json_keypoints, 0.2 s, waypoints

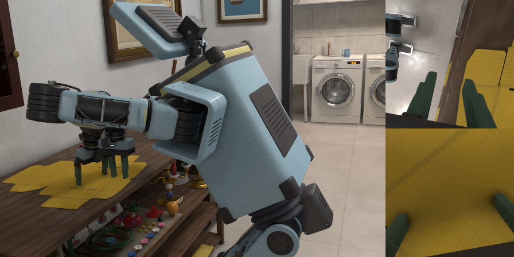R 559 26 816, 18 -5 -98, -27 -96 0, 109. L 366 124 881, -1 1 -100, 100 -1 -1, 34. Base. Camera -366 1176 1344, 39 -89 -25, -92 -39 -5
{"right": {"points": [538.1, 32.0, 934.4, 576.7, 88.2, 816.3, 541.8, -36.5, 816.5]}, "left": {"points": [366.9, 123.4, 1001.3, 393.3, 123.8, 881.2, 339.3, 124.2, 881.5]}, "base": [0.0, 0.0, 0.000]}

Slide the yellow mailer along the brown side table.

{"right": {"points": [539.2, 32.7, 933.5, 578.0, 89.3, 815.5, 543.0, -35.9, 815.6]}, "left": {"points": [368.8, 118.2, 1000.6, 395.0, 118.7, 880.5, 341.0, 119.1, 880.8]}, "base": [0.0, 0.4, 0.000]}
